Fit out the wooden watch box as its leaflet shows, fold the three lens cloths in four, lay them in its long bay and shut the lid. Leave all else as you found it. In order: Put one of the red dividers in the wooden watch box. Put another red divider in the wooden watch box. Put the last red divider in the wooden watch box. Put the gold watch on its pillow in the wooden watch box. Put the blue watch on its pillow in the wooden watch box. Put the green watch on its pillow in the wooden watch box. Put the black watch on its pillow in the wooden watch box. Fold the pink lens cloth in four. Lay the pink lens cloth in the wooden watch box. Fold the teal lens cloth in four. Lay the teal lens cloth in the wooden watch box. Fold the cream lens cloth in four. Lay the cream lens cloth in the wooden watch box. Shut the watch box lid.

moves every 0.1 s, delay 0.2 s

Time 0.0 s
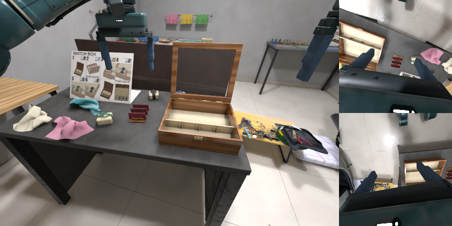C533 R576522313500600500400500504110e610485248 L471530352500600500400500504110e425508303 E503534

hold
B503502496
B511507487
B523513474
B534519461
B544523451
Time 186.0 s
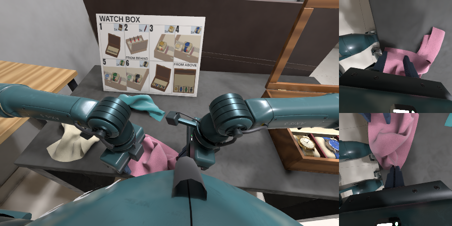C548 R509599294466594503509500600002e603548293 L472605293500600500541500591044e398547302 E506549

L500502500500500500490
L500502500500500500490
L500502500500500500493
L500503500
hold
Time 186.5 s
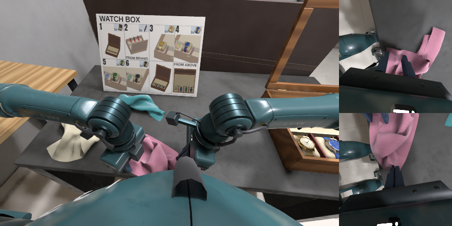C548 R509599294466594503509500600002e603548293 L472605293500600500541500591032e398547302 E506549

L500502500500500500487
hold
hold
L500503500
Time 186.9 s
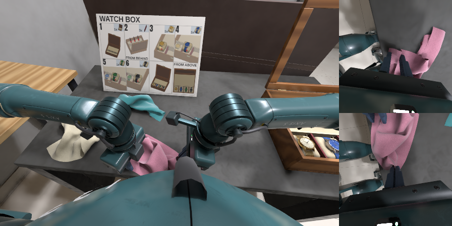C548 R509599294466594503509500600002e603548293 L472605293500600500541500591018e398548302 E506549

L500503500500500500493
L500502500500500500493
L500502500500500500495
hold
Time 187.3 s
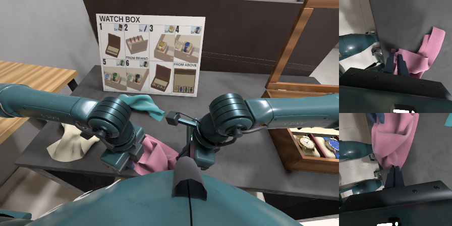C548 R509599294466594503509500600002e603548293 L473605293500600500541500591007e399548302 E506549

L500503500
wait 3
R500498501 L498499501500500499500
R499496501 L497495502500500498500
R499494501 L496491504500499497500
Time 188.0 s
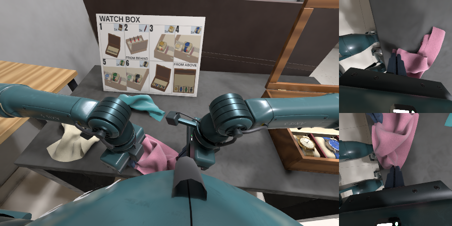C548 R509599294466594503509500600002e603548293 L473605293500600500541500591002e399548302 E506549

R499493502 L495487505500499496500
R499493503 L494486505500499496500
R499493503 L494485505499499496500
R498491504500500499500 L493485506499498496500
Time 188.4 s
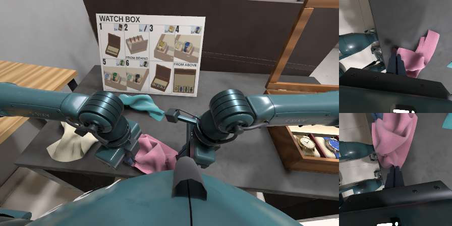C548 R509596295466594503509500600002e602547294 L471602294504600500540498592002e394545299 E506549

R497488505500500498500 L492483508499497496500
R495485506500500498500 L491482510499495497500
R495484508500500497500 L490481512499494497500
R494483510499500496500 L488480514499493497500
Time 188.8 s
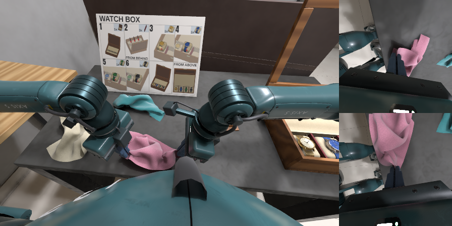C548 R508591297468595503508500600002e600544296 L467594297511599499536497593002e386541292 E506549

R493482511499500496500 L488479514498493497500
R493481510500500496500 L488479514498492497500
R494481510500500497500 L489480514499492497500
R494481510500501497500 L489479514499493497500
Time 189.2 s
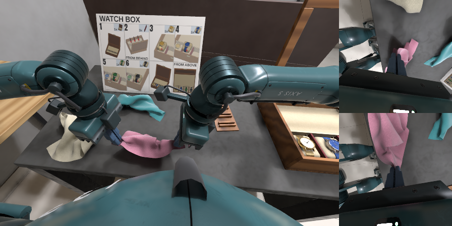C548 R506585300472596502508500600002e595539299 L463586302515599499528497596002e382538287 E506549

R494482510500501497500 L489479513499493497500
R494480509500500497500 L490478511499494498500
R496478508500500497500 L492477510499496499500
R497476506 L495475507499497499500
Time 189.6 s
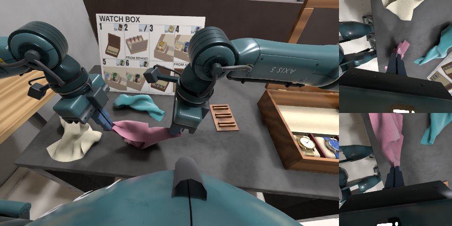C548 R503577304477597502509500600002e589533302 L458577308519598499517498599002e379536282 E506549

R498474504 L497474505e501490501
R499473502 L498473503e503487503
R500473503 L498473503
R500473503 L498472503
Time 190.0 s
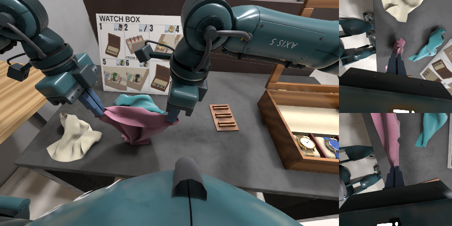C548 R502566307479598502509500600002e586527303 L455566311521598499512499599002e378532281 E506549

R499473503 L498473503
R499474502 L499475502
R499478502 L499478502
R500483502 L499483502
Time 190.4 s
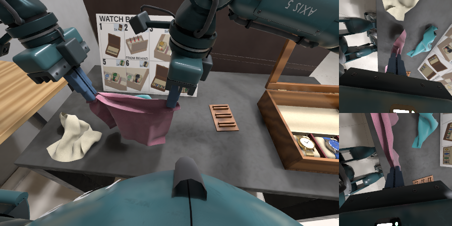C548 R501555308479598502509499600002e584521303 L455555312521598498512499599002e380528283 E506549

R500488501 L499488501
R500493501 L500493500
hold
hold
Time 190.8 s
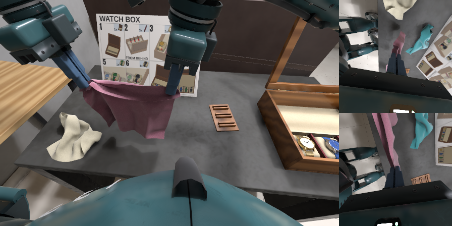C548 R501547309479598502509500600002e583517302 L454547313521598498512499599002e381525285 E506549

hold
hold
hold
hold
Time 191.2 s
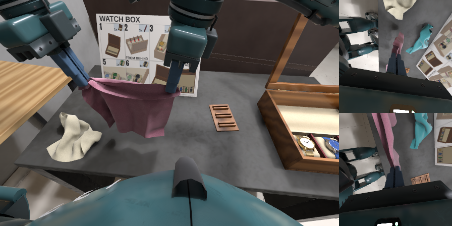C548 R501546309479598502509499600002e583517302 L454546313521598498512499599002e382525285 E506549

hold
hold
hold
hold
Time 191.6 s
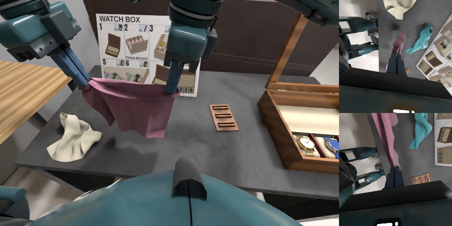C548 R501546309479598502509499600002e583517302 L454546313521598498512499599002e382525285 E506549

hold
hold
hold
hold
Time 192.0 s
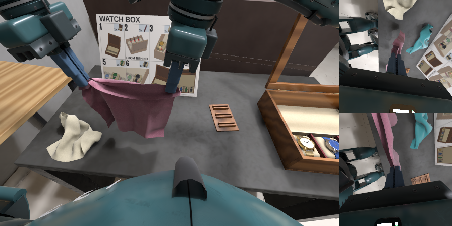C548 R501546309479598502509500600002e583517302 L454546313521598498512499599002e382525285 E506549

hold
hold
hold
hold
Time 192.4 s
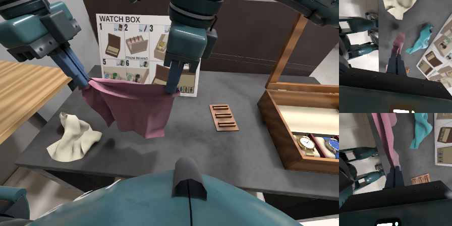C548 R501546309479598502509500600002e583517302 L454546313521598498512499599002e382525285 E506549

hold
hold
hold
hold
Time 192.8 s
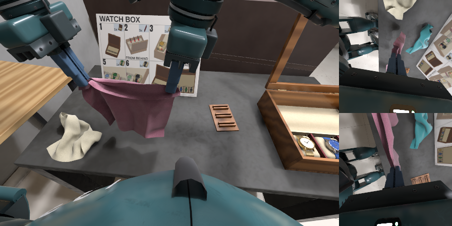C548 R501546309479598502509499600002e583517302 L454546313521598498512499599002e382525285 E506549

hold
hold
hold
hold
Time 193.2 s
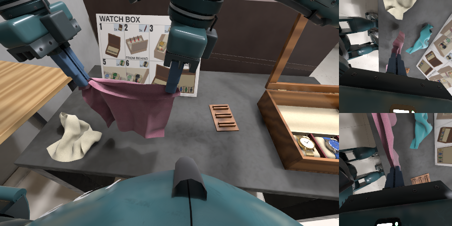C548 R501546309479598502509499600002e583517302 L454546313521598498512499599002e382525285 E506549

hold
hold
hold
hold
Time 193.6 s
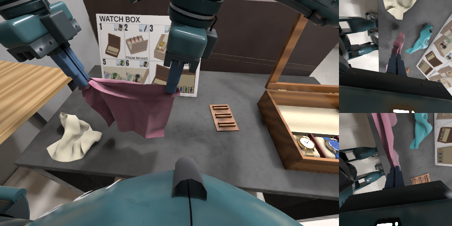C548 R501546309479598502509499600002e583517302 L454546313521598498512499599002e382525285 E506549

hold
L499500500
R501500500
R502500500 L498500501
R502500500 L498500501
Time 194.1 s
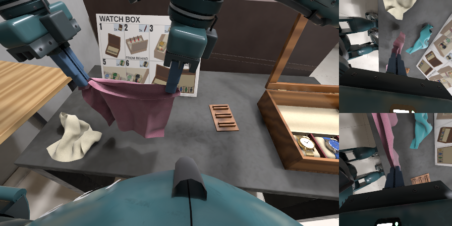C548 R501546309479598502509499600002e583517302 L454546313521598498512499599002e382525285 E506549

R502500500 L498500500
R502500500 L498500500
R502500499 L498500500
R502500499 L498500501
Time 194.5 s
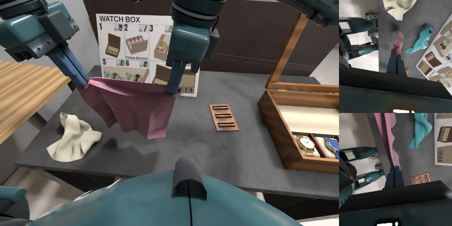C548 R502546309479598502509499600002e584517302 L453546313521598498512499599002e381525284 E506549

R502500500 L498500500
hold
R500500500 L500500500
hold
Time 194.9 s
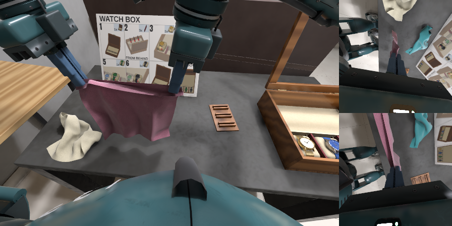C548 R503546309479598502509499600002e584517302 L452546313521598498512499599002e381525284 E506549

hold
hold
hold
hold
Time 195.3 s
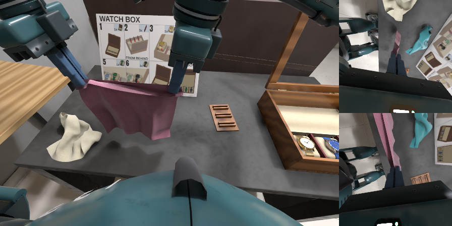C548 R503546309479598502509500600002e584517302 L453546313521598498512499599002e381525284 E506549

hold
hold
hold
hold
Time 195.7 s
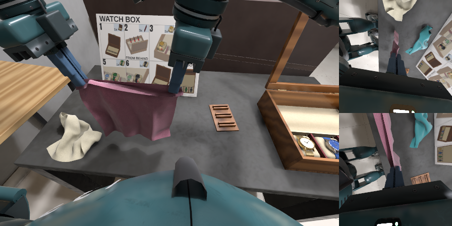C548 R503546309479598502509499600002e584517302 L453546313521598498512499599002e381525284 E506549

hold
hold
hold
hold
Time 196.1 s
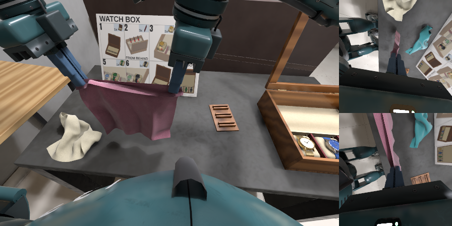C548 R503546309479598502509499600002e584517302 L453546313521598498512499599002e381525284 E506549

hold
hold
hold
hold
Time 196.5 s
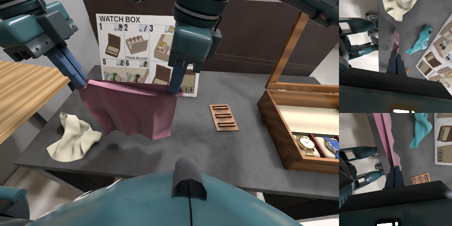C548 R503546309479598502509499600002e584517302 L453546313521598498512499599002e381525284 E506549

hold
hold
hold
hold
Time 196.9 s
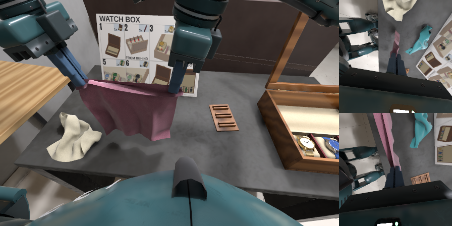C548 R503546309479598502509499600002e584517302 L453546313521598498512499599002e381525284 E506549

hold
hold
hold
hold
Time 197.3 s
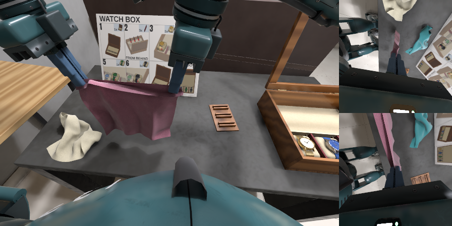C548 R503546309479598502509499600002e584517302 L453546313521598498512499599002e381525284 E506549

hold
R500501495 L500501495
R501502489499500499500 L500502489
R501503483 L500503482
R500504479 L500504479
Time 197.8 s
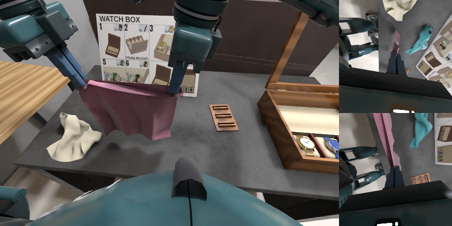C548 R503546308479598502509500600002e584517302 L453546312521598498512499599002e381525283 E506549

R500504477 L500504477
R501504477 L500504477
R501504477 L501504477
R500504478 L500504478
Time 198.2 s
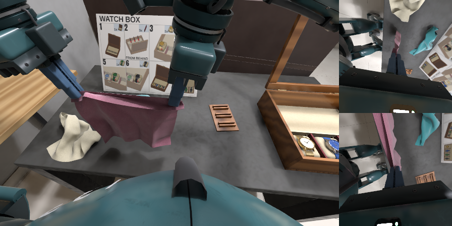C548 R503548300480598502509500600002e585517301 L453548304521598499512499599002e378526280 E506549

R500505482 L500505482499500501500
R500506486 L500507486
R501509492 L501509493
R501511498 L501511498
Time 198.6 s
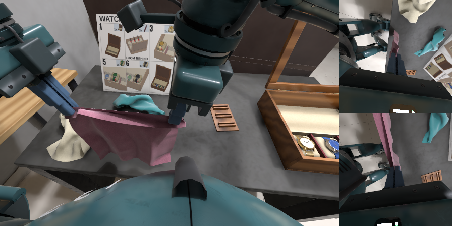C548 R503550291480598502509500600002e585516301 L453550295521598499512499599002e376526276 E506549

R501512504 L500512503
R501512506 L500512506
R501511509 L501511509
R501510511 L501510512
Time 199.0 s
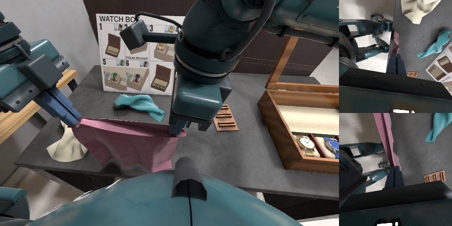C548 R503554289480598501509501600002e585518302 L454554293520598498512500599002e375528275 E506549

R501510514 L501509514
R502510514 L501509514
R502509515 L502509515
R502509515 L502510515
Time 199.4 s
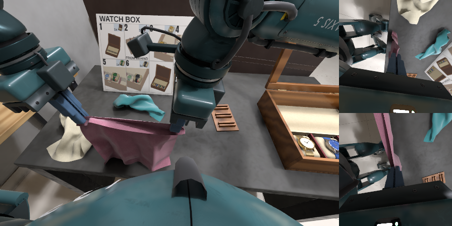C548 R504559294480598501509501600002e587522302 L454559298520598498512500599002e376530276 E506549

R501511515 L501510515
R501512515 L501512515
R502513515 L502513515
R502514515 L502513515
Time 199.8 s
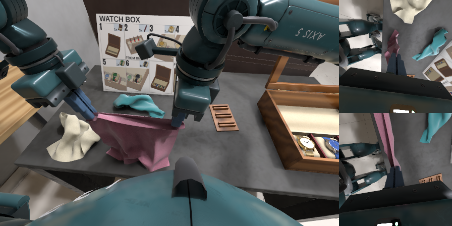C548 R504563300480598501508501600002e588526302 L454563304520598498512500599002e377531279 E506549

R502514515 L501513516
R501513515 L501514516
R501514516 L502514516
R502514515 L502514515e502502504
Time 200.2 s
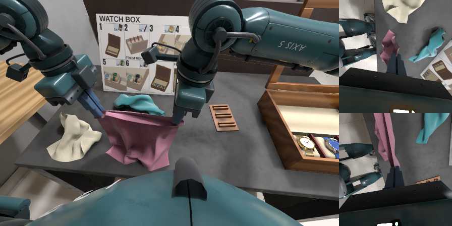C548 R505569307480598501509501600002e589529302 L455569311520598498512500599002e378533281 E506549

R502514515 L501514515
R502514515 L501513515
R501514516 L502514515
R501514515 L502514516
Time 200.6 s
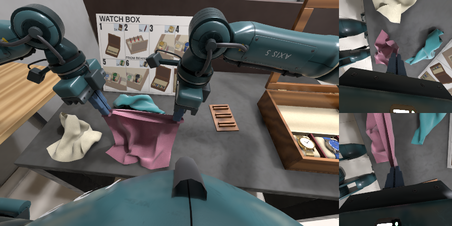C548 R505575313480598501509501600002e589533302 L456575318520598498512500599002e380535284 E506549

R501513514 L501512515
R502511513 L501511512
R501509509 L501509509
R501506506 L501506507
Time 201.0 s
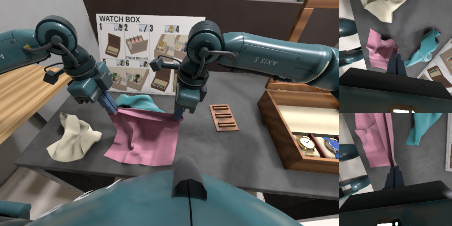C548 R506581320480598501509500600002e589536302 L456581324520598498512500599002e382537287 E506549

R500503504 L500503504
L500501501
R500500500
hold
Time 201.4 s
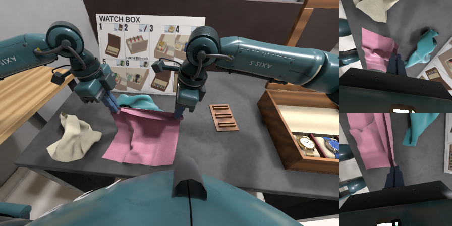C548 R506584323480598501509500600002e589538302 L456584327520598498512500599002e383538288 E506549

hold
R500500497 L499501497
R499502493 L499502493
R498503489 L498503489
R497504486 L497504486
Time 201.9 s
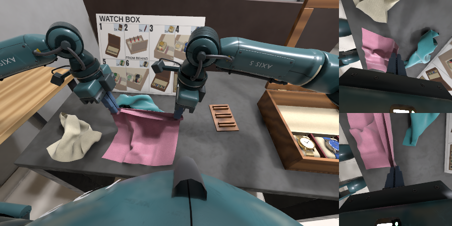C548 R506584322480598502509500600002e589538302 L456584327520598498512500599002e383538288 E506549

R497505485 L496505485
R497506486 L497506486
R497507487 L497507487
R497508487 L497508487
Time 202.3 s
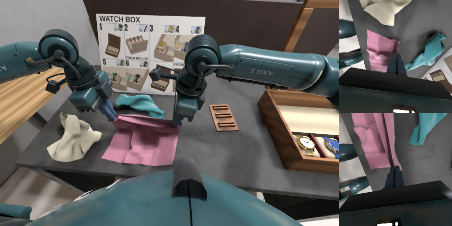C548 R505586316480598502509500600002e589539302 L455586321520598498512499599002e380539284 E506549

R497509487 L497509487
R498509487 L497509488
R498509488 L497509489
R498509489 L497509489
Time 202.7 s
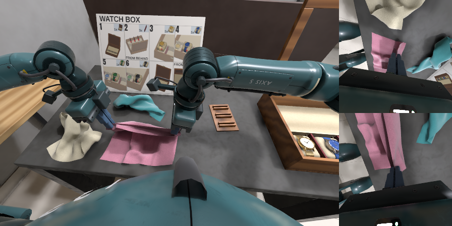C548 R504589311480598501509500600002e589541302 L454589315520598498512500599002e378539280 E506549

R498510490 L498509490
R498510490 L498510490
R498510491 L498511491
R498509492 L498510492
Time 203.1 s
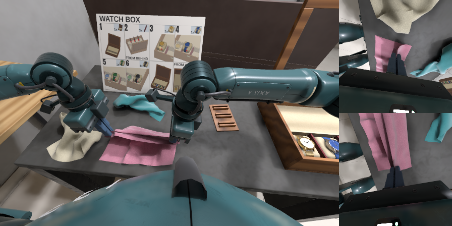C548 R503594306480598501509500600002e588543302 L453593311520598498512499599002e376540277 E506549

R498510492 L498510493
R499510493 L498510493
R499510495e500502500 L499509495
R500509497 L499509496
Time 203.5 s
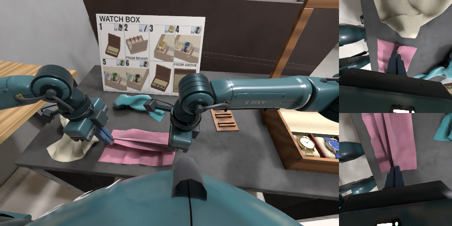C548 R502598303480598501509500600002e588545302 L452598307520598498512500599002e375541274 E506549

R500508497 L499508497
R500507498 L500507498
R500505499 L500505499
R500504499 L500504499
